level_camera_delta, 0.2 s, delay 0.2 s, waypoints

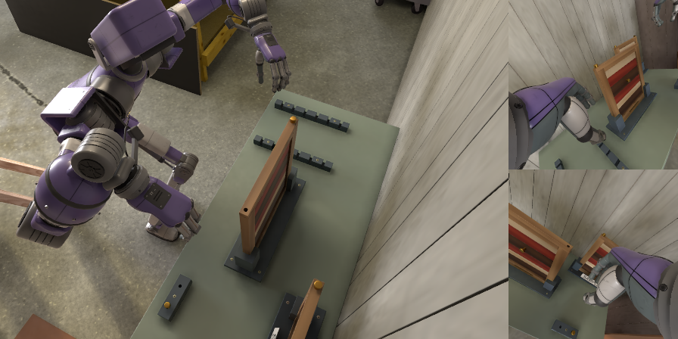R -154 682 305, 0 100 0, 91 0 -42, 29, tips 16 24 125, 21 69 126, 4 69 125, -12 69 122. L 39 774 788, -1 92 -39, -58 31 76, 58, tips 15 -10 124, 21 -84 126, 4 -84 126, -13 -84 122. Base. Camera 1818, 0 85 53, 100 0 0

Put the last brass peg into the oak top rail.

R442562439500500500501t500500500i500501500m500501500r500499500 L500500500500500500501t500500500i500501500m500501500r500499500 B500500500
